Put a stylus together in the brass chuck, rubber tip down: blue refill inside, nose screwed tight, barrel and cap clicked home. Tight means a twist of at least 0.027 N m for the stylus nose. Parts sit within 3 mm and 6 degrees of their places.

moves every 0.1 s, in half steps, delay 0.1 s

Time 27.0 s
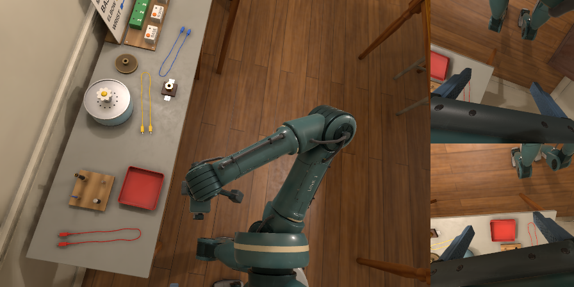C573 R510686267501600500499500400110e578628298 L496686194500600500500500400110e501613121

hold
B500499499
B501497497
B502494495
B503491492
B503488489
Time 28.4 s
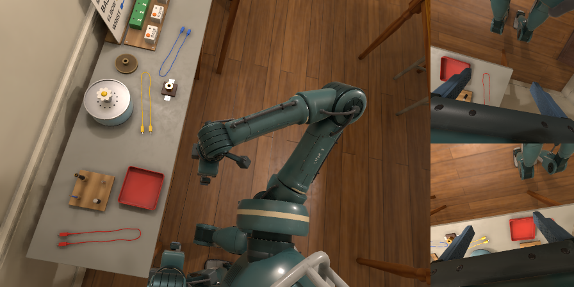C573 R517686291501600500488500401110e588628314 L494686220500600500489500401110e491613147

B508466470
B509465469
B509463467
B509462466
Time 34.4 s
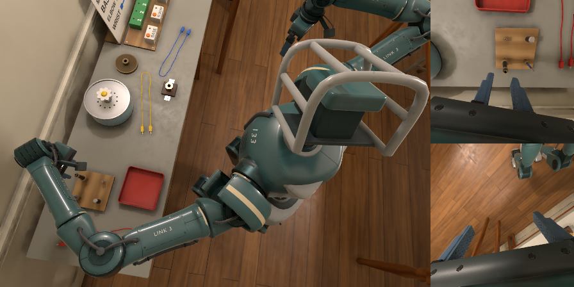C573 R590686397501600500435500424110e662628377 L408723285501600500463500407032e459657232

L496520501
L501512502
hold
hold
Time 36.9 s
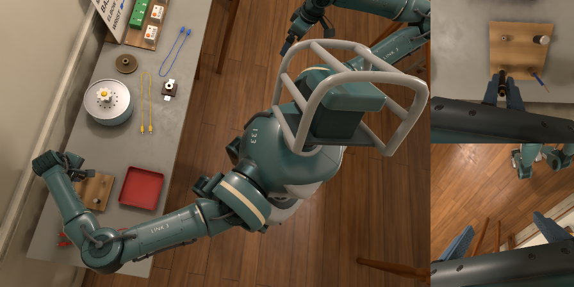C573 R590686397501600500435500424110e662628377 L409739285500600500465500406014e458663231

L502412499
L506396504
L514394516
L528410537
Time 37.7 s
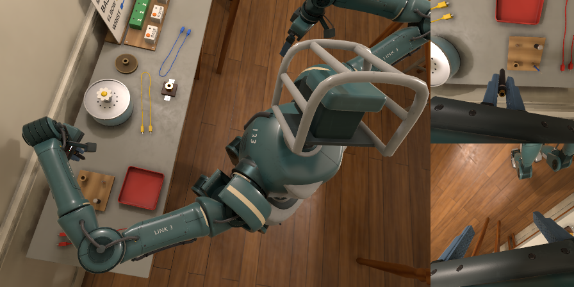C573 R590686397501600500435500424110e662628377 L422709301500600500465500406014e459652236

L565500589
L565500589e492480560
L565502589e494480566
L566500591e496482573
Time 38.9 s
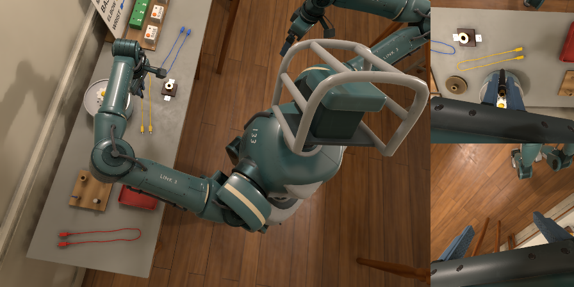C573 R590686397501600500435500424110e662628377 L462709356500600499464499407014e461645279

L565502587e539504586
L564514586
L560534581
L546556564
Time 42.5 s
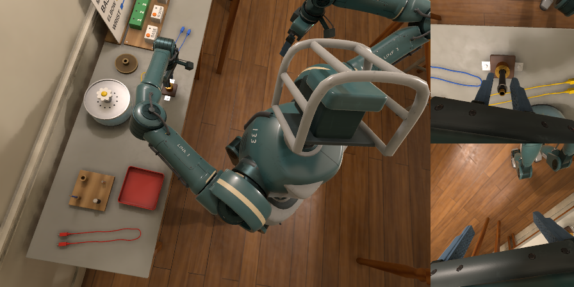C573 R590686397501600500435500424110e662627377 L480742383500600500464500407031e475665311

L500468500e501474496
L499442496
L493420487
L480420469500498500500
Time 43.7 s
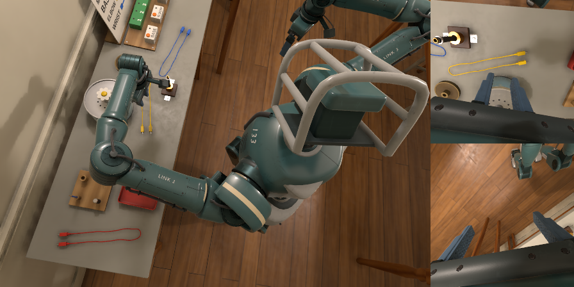C573 R590686397501600499435500424110e662628377 L457722347500600500469500405031e458650274

L441500406500496500500
L440500407
L440500409498498501500e499504418
L440500409498496501500e504504420
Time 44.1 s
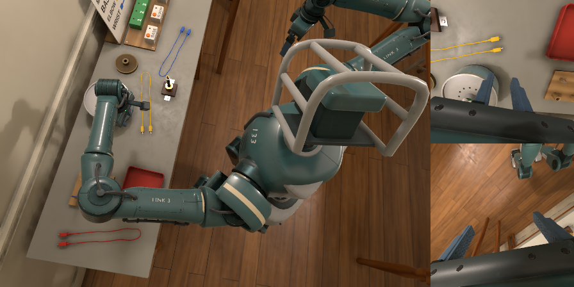C573 R590686397501600499435500424110e662628377 L445722328500600500470500404031e456651255

L442500408e506510421
L442500408499496498500e509514425
L442500408e512512432
L440500407498496501500
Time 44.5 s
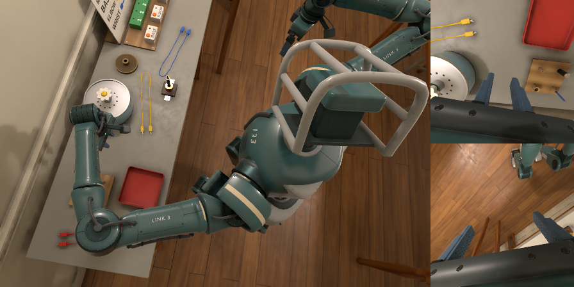C573 R590686397501600499435500424110e662628377 L432722308500600501473501404031e458654238

L441500406
L442500408500498500500
L442500408500496500500
L440500409
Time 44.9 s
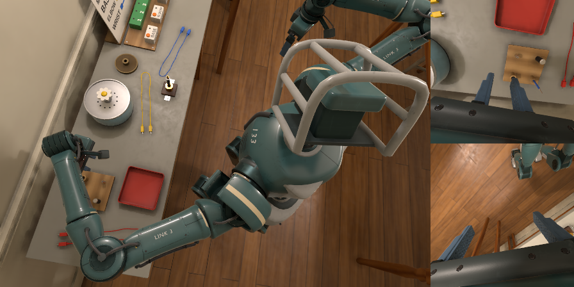C573 R590686397501600499435500424110e662628377 L420722288500600501475501403031e461658226

L442500408498496501500
L447508417
L456522429500496500500e509510482
L468532452e504506492
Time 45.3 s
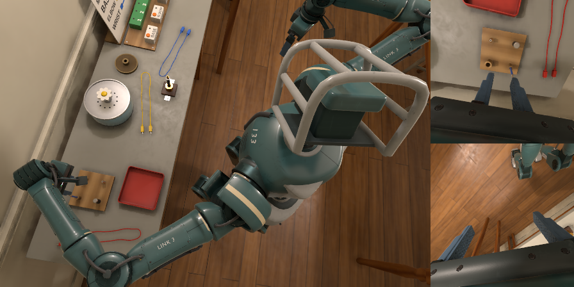C573 R590686397501600500435500424110e662628377 L409724270501600500477500403031e464661220

L482532474e498504501
L495524493
L500516500
L500508500
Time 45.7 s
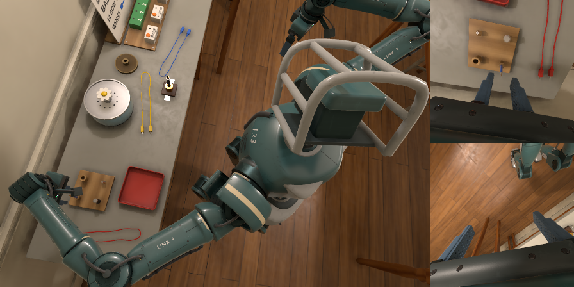C573 R590686397501600500435500424110e662628377 L407730267500600500478500402031e464662220

hold
hold
L499520503
L497538503
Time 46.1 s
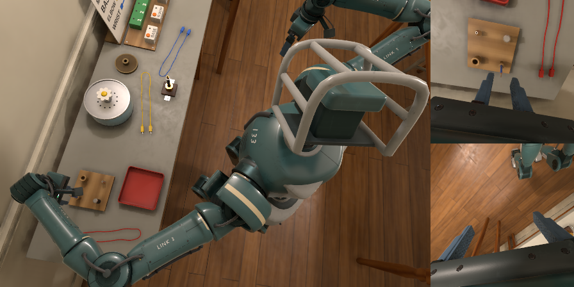C573 R590686397501600500435500424110e662628377 L406731267500600500478500402031e463662220

L497540503
L498530501
L500520500
L500512500e501510497
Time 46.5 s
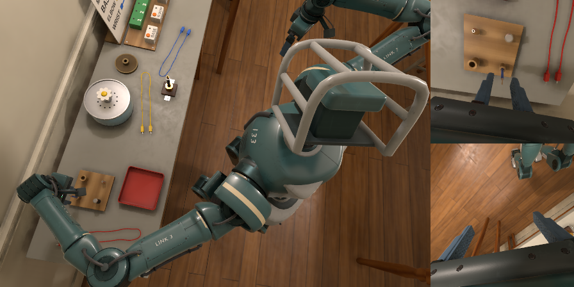C573 R590686397501600500435500424110e662628377 L406738267500600500478500402031e462664222

Le501510497
hold
hold
hold
L500500500500500500468
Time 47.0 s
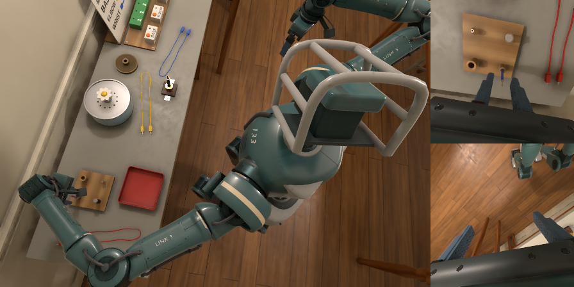C573 R590686397501600500435500424110e662628377 L406739267500600500478500402031e462665222

hold
hold
hold
hold
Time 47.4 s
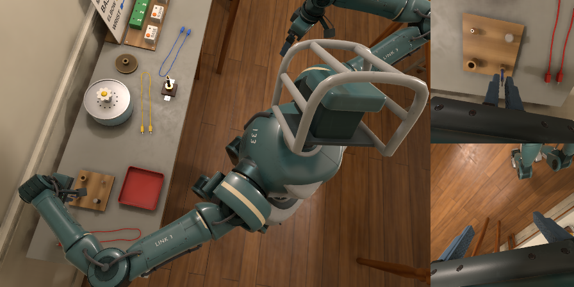C573 R590686397501600500435500424110e662628377 L406739267500600500478500402005e462665222

hold
L500496500
L502478499
L502452499
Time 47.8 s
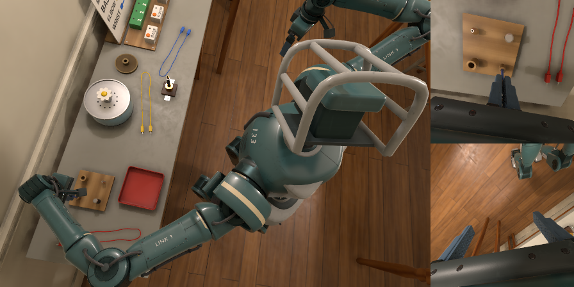C573 R590686397501600500435500424110e662628377 L406739267500600500478500402004e462665222

L500422500
L501400504
L511394513
L521400529500498500500
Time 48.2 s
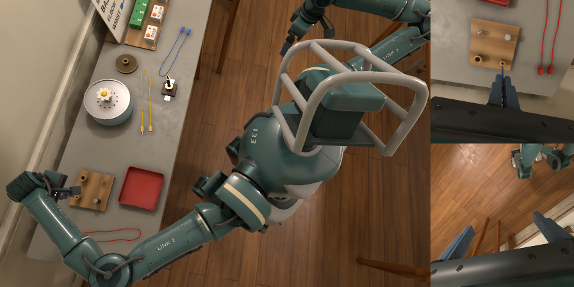C573 R590686397501600500435500424110e662628377 L406721268500600500478500402004e464661220

L536424555500492500500
L548450576499484498500e490470527
L557474590499482498500
L559492596500484500500
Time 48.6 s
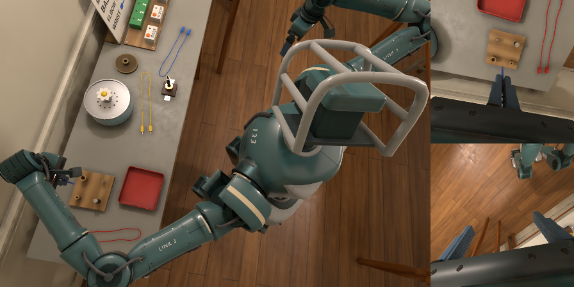C573 R590686397501600500435500424110e662627377 L415706281500600500486500401004e462656224

L561502595500486500500
L562500597500486500500
L561500595502484499500e486476556
L561500595502484499500e488474562
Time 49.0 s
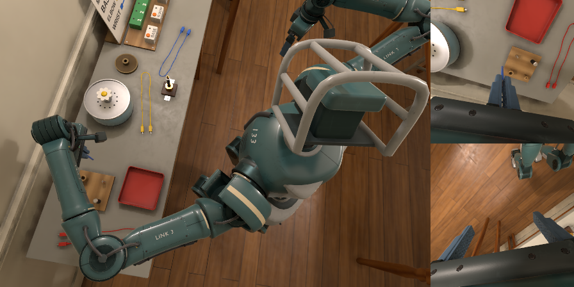C573 R590686397501600500435500424110e662628377 L428706302499600500497499400004e459652235

L559500596502486499500e488480568
L559502596501486497500e490482574
L562500597502484499500e494480580
L561500595500484500500e499482581
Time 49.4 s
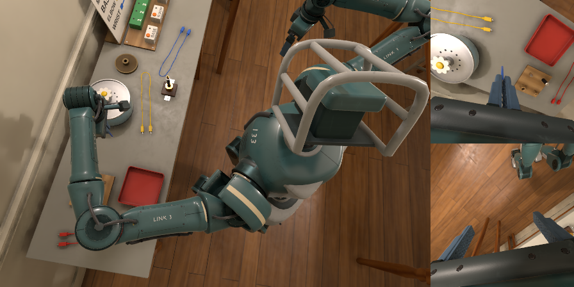C573 R590686397501600500435500424110e662628377 L441706322500600500508500400004e457647251

L561500595500486500500e503486586
L561500595500486500500e508488588
L561500595502484499500e513490591
L561500595502484499500e519490591
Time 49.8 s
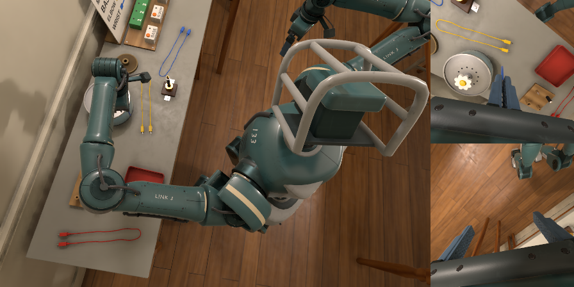C573 R590686397501600500435500424110e662628377 L454706342500600499519499402004e459644270

L562500597502484499500
L562500597500486500500
L560500593500486500500
L560500593502484499500
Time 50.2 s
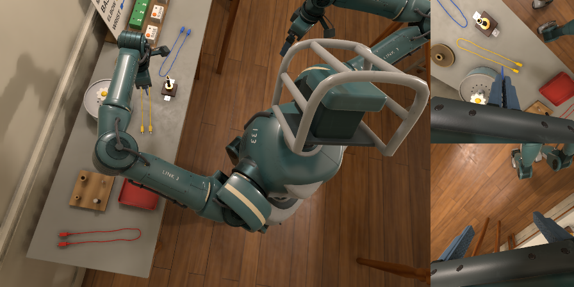C573 R590686397501600500435500424110e662627377 L467706363500600499530499405004e465644291

L557500590503486501500
L552502581503488501500
L536510555500490500500
L519516529500492500500
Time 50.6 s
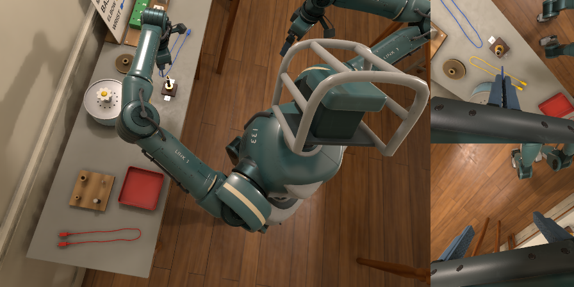C573 R590686397501600500435500424110e662627377 L478706381500600500540500408004e475647307

L506516511
L501510504
L498504501
hold
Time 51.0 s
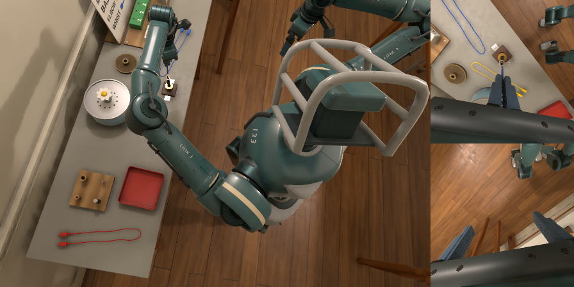C573 R590686397501600500435500424110e662628377 L480709383500600500543500409004e476648309

hold
hold
hold
L499514498
L499526498
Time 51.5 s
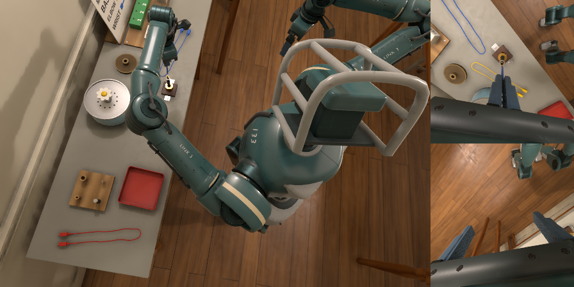C573 R590686397501600500435500424110e662628377 L480710383500600500542500409004e476649308

L497528499
L498522501
L500518500
L502516499
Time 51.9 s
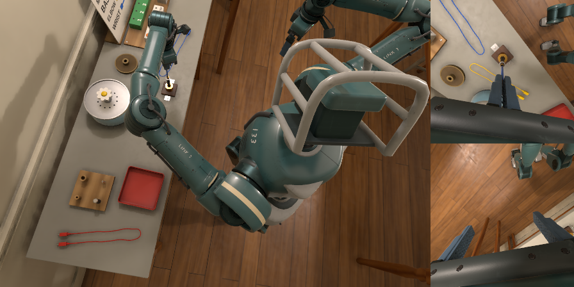C573 R590686397501600500435500424110e662628377 L479715383500600500542500409004e475651309

L500510500
hold
hold
hold
L500522500e503500501
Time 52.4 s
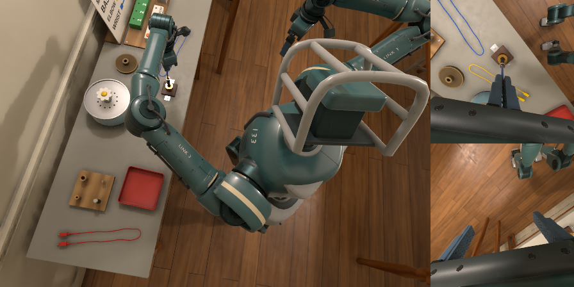C573 R590686397501600500435500424110e662628377 L479716383500600500542500409004e475652309

L500544500e499514504
L500558500
L500560500
L500548500
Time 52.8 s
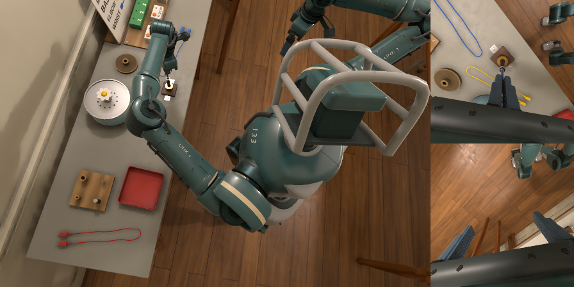C573 R590686397501600500435500424110e662627377 L479726383500600499542500409004e475656310

L500530500
L498514501
hold
hold
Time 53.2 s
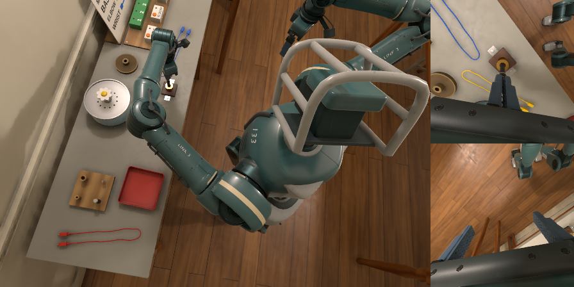C573 R590686397501600500435500424110e662627377 L480731383500600500542500409004e474658310

L500500500
hold
L500500500500500500528
hold
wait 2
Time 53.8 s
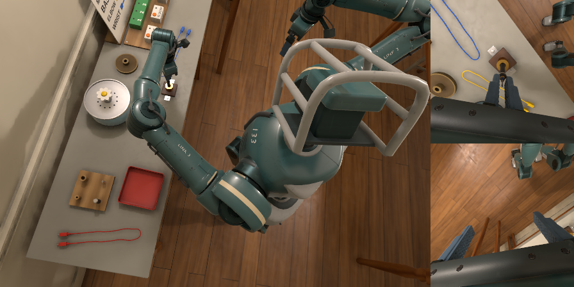C573 R590686397501600500435500424110e662627377 L479731383500600500542500409020e474659310

hold
hold
L500488500
L500468500
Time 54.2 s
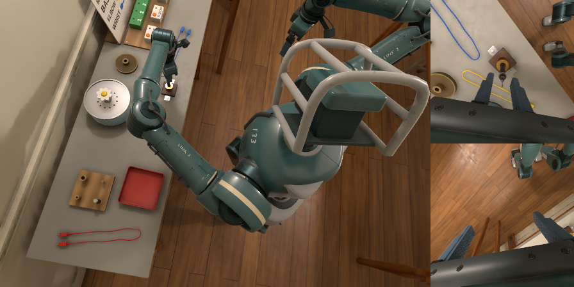C573 R590686397501600500435500424110e662627377 L480731383500600500542500409032e474658310

L495448493500496500500
L488438479500492500500
L480448460500486500500
L471472442500474500500
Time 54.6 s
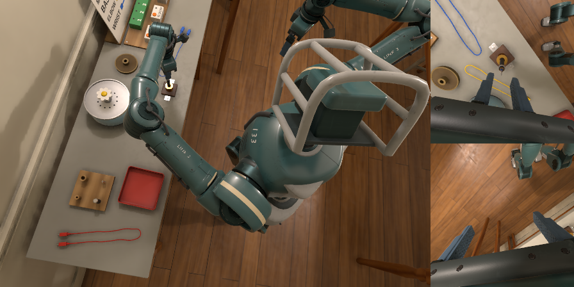C573 R590686397501600499435500424110e662627377 L478722381500600500545500411032e473653307

L465490430500466500500
L458500422500462500500e463476426
L456504418500462500500e466480423
L456504416500462500500e470486421
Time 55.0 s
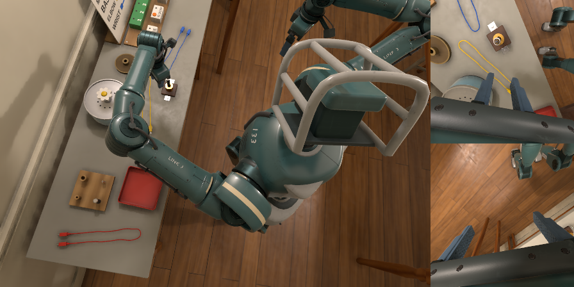C573 R590686397501600499435500424110e662628377 L470718365500600500567501425032e464647289

L456504416500462500500e473490418
L456504416499464498500e478492421
L456504418499464498500
L456504416498462501500
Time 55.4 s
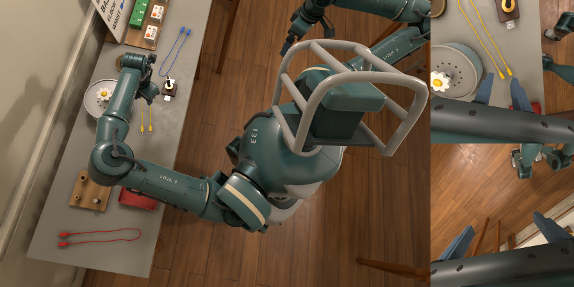C573 R590686397501600499435500424110e662628377 L461719347500600501585500447032e459645271

L456504416498462501500
L456504416500464500500
L456504418500464500500
L456504416500462500500e503504425
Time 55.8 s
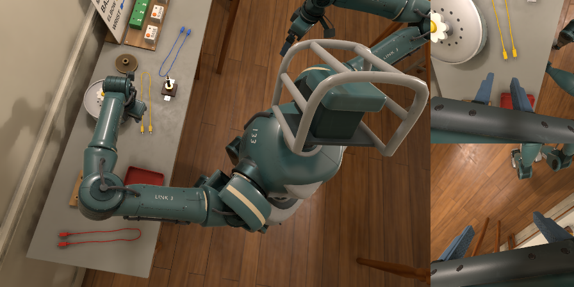C573 R590686397501600499435500424110e662628377 L452720331500600501595500469032e457645258

L458504417499462498500e504516422
L457504415499462498500e506530420
L456506416498464501500
L456504416498462501500
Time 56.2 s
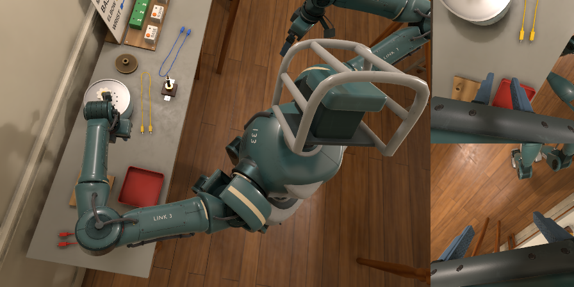C573 R590686397501600499435500424110e662628377 L442721311500600501600500500032e459651237

L456506418500462500500e517532433
L456508418500462500500e518538436
L461516425498464501500
L467526437498464501500
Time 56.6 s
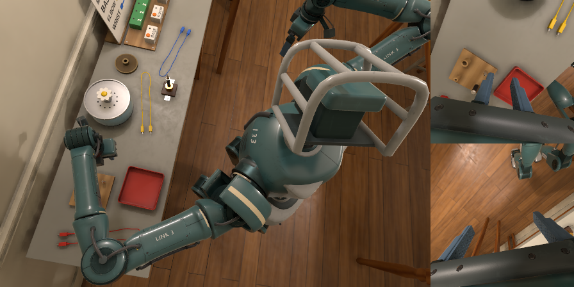C573 R590686397501600499435500424110e662628377 L433722293500600501596500527032e462657224

L473540448500462500500
L478552461500462500500
L484560472500464500500
L492566484500466500500
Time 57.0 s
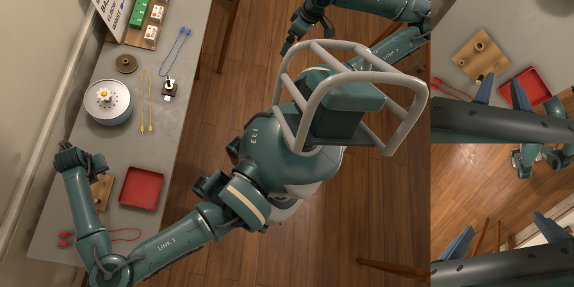C573 R590686397501600500435500424110e662628377 L428730284500600500587500550032e464661219

L497560492500472500500
L497542499500482500500
L498524501500490500500
L500514500
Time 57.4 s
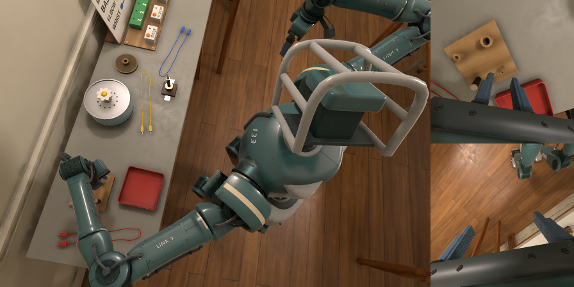C573 R590686397501600500435500424110e662628377 L427743281500600500574500567032e463664220

L500508500500498500500
hold
L501500502
hold
